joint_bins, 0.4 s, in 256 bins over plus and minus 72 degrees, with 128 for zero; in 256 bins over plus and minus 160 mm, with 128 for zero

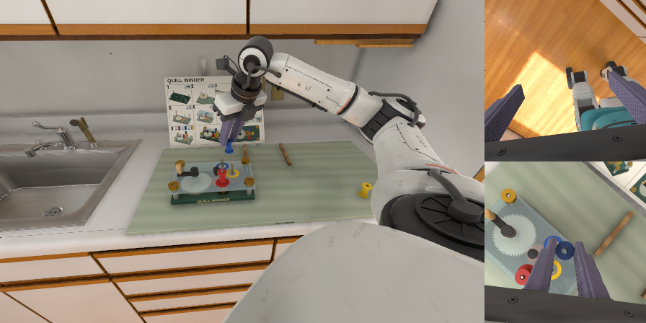R joints 78 79 -57 106 -102 91 36, 490 -458 166, 42 -9 -90, -21 -98 0, 27. L joints 141 49 -105 119 130 -96 68, 319 192 244, 0 0 -100, 0 -100 0, 128. Torso joints 393. Base. Head -51 35. Camera 125 -69 454, 51 -64 -57, -78 -62 0

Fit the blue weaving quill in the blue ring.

136 122 120 124 129 127 124 0 128 128 128 127 129 127 128 255 125 128 128 128 128 128
